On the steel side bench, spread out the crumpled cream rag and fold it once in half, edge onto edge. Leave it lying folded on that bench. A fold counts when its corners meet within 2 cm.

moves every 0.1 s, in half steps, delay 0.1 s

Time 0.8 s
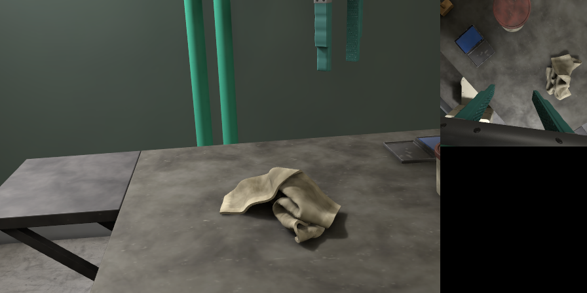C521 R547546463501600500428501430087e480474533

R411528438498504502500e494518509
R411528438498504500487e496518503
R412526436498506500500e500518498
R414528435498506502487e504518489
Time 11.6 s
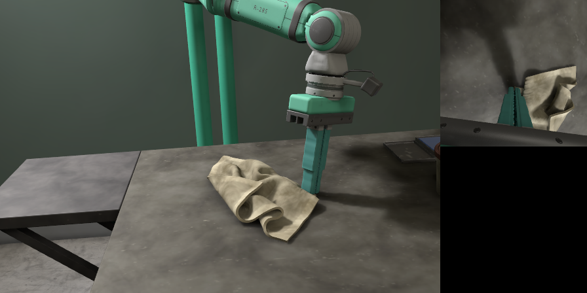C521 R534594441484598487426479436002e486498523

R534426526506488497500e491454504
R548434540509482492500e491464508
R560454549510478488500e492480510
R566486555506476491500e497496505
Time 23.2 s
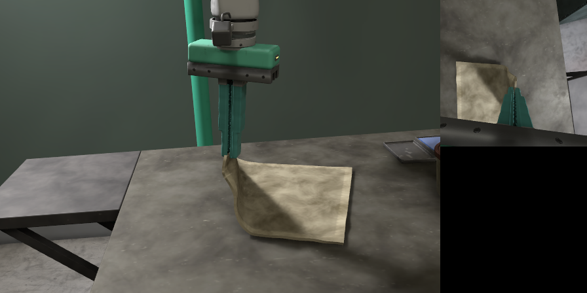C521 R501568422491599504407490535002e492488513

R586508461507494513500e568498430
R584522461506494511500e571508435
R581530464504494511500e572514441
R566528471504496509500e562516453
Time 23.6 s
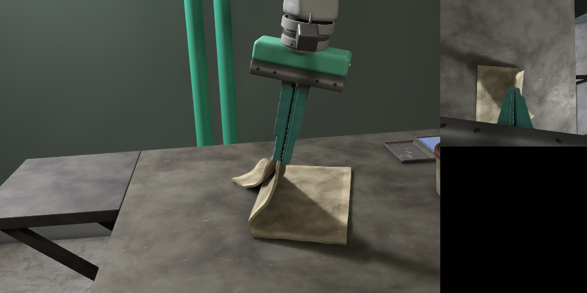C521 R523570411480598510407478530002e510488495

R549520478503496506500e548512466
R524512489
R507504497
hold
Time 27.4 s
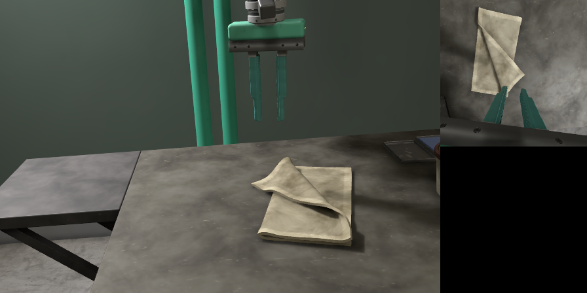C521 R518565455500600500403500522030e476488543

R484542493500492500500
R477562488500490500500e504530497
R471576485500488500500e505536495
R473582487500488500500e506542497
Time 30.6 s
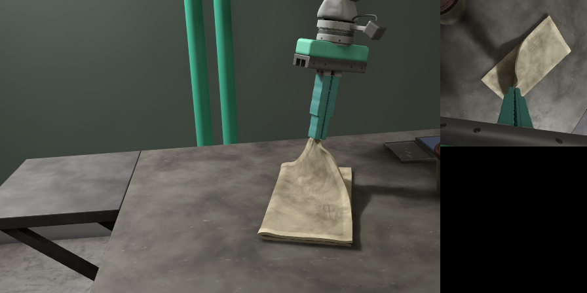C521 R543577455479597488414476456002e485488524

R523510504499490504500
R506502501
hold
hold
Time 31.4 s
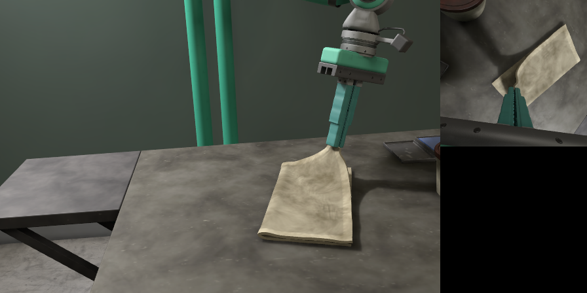C521 R549582458475596486417471453002e488490519

R527544515
R519540513
R512534508
R507528505500500500512
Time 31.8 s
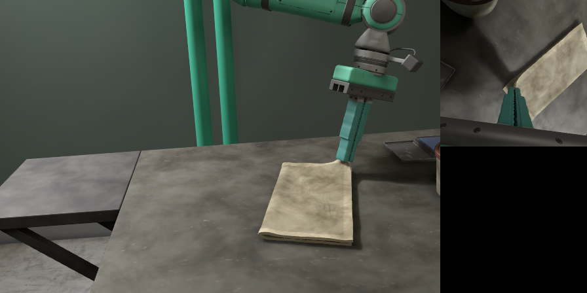C521 R554591460473595485417469453002e491497516

R505510505e505500495
R505488503
R509460502
R511440502500504498515
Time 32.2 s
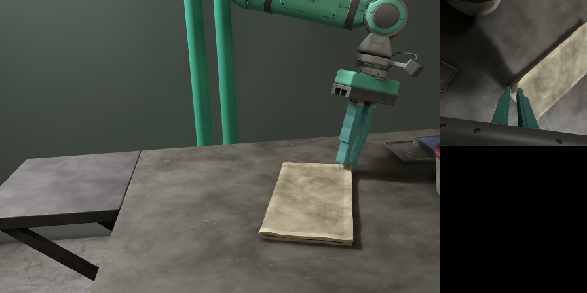C521 R556592461473595485417469453014e492498515

R495428487500518490500
R476424470499532484518
R462424461501540482500e475472529
R457424455502544479517e479474529
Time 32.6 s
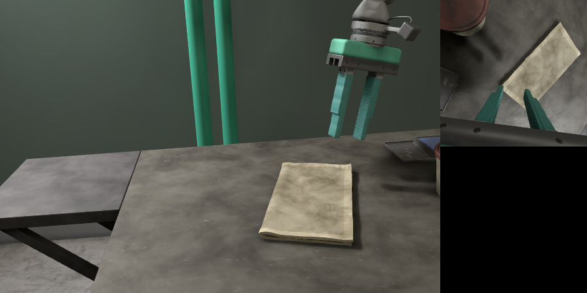C521 R553576457479597488408476469047e489492518

R458426451502546479500e486480521
R460428451502546481517e492482512
R462428450505544483500e498480502
R463432454505542485509e502478498
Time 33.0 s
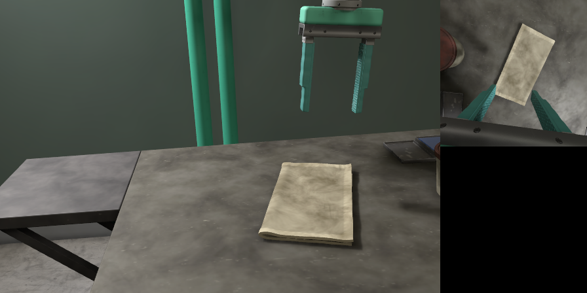C521 R542557445493600497400494507081e485486523

R468446463504536489500
R479460474504526491500
R488478488
R495494497500504500500
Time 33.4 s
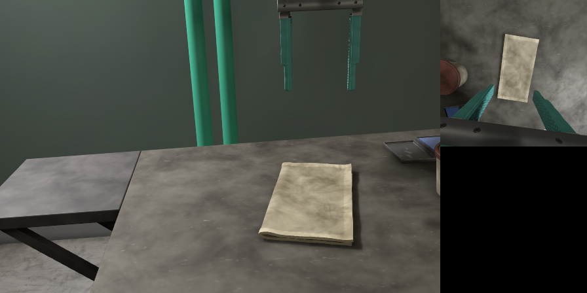C521 R537548440500600500403500526090e486483522

hold
hold
hold
hold
hold
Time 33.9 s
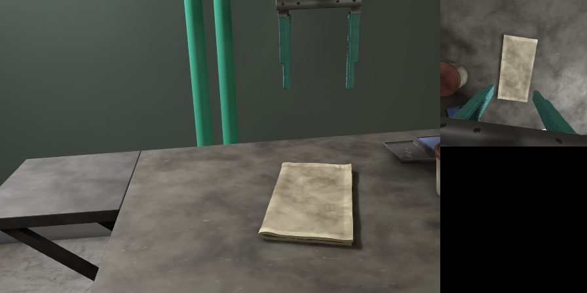C521 R537548440500600500404500527090e486483522

hold
hold
hold
hold
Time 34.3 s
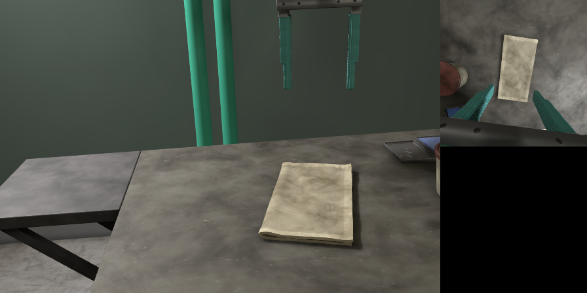C521 R537548440500600500404500527090e486483521

hold
hold
hold
hold
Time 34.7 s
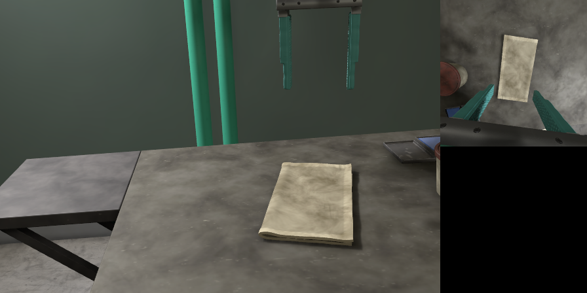C521 R537548440500600500404500527090e486483521

R498500500
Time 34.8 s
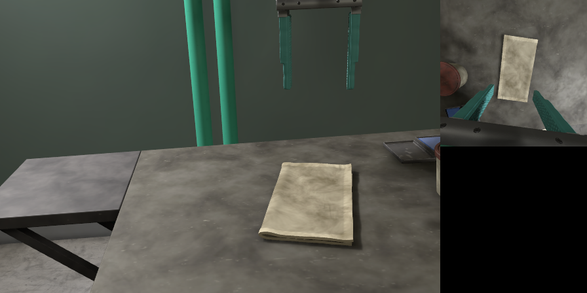C521 R537548440500600500404500527090e486483521

hold
R500500500
hold
hold
hold
hold
hold
R504500499
done
